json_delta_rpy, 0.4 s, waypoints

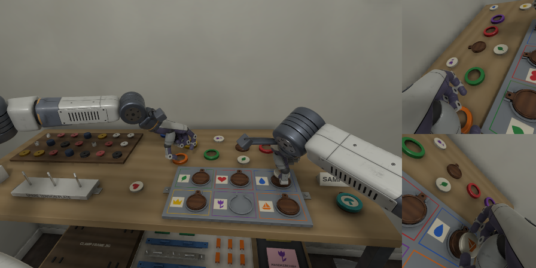R 569 -289 49, 2 -11 -99, 99 13 1, 22, tips 16 21 107, 17 72 108, 7 44 66, -10 41 59, -22 40 53. L 614 6 47, -13 -22 -97, -87 50 0, 35, tips 15 -12 112, 15 -82 113, 6 -43 74, -10 -40 66, -22 -39 59. Base. Camera 80 -226 458, 82 26 -51, 26 -96 -7

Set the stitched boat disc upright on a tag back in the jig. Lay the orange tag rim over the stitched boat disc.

{"right": {"position": {"x": -38.6, "y": -10.5, "z": 0.0}, "rotation": {"roll": 0.2, "pitch": 0.6, "yaw": -28.5}, "grip": 0.07, "thumb": {"thumb_x": 0.1, "thumb_y": 3.1, "thumb_z": -1.2}, "index": {"index_x": 0.3, "index_y": -3.3, "index_z": -1.2}, "middle": {"middle_x": 0.0, "middle_y": 0.0, "middle_z": 0.4}, "ring": {"ring_x": -0.2, "ring_y": 0.2, "ring_z": -0.1}, "little": {"little_x": 0.9, "little_y": -0.6, "little_z": 1.6}}, "left": {"position": {"x": 22.8, "y": 22.8, "z": -10.0}, "rotation": {"roll": 0.0, "pitch": 0.0, "yaw": 8.1}, "grip": 0.36, "thumb": {"thumb_x": 0.0, "thumb_y": -0.3, "thumb_z": -0.6}, "index": {"index_x": 0.7, "index_y": -0.2, "index_z": 0.3}, "middle": {"middle_x": 0.0, "middle_y": -0.1, "middle_z": -0.1}, "ring": {"ring_x": 0.0, "ring_y": -0.1, "ring_z": 0.0}, "little": {"little_x": 0.2, "little_y": 0.1, "little_z": 0.2}}, "base": {"forward": 0.0, "left": 0.1, "turn_left": 0.0}}
